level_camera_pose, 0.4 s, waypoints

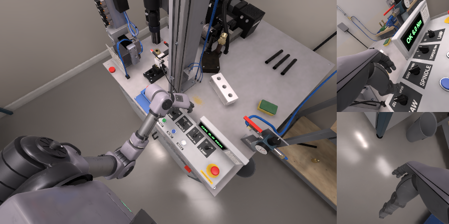R 221 1046 -438, -28 72 -64, 51 68 53, 96, tips 15 -12 123, 26 106 124, 5 106 125, -16 106 122, -40 102 103. L 79 684 280, 15 99 1, -99 15 -9, 40, tips 15 -19 124, 23 -74 125, 5 -74 125, -11 -40 66, -27 -37 60. Base. Head 40 68. Camera 1635, 0 93 37, 100 0 0
R555762140472572436551568553096t500500500i500500500m500500500r500500500l500500500 L520671320515599501401515491040t500500500i500500500m500500500r500500500l500500500 B500500500 E500500

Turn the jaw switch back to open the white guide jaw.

L517676319514599501401514491040t501499500 E499500
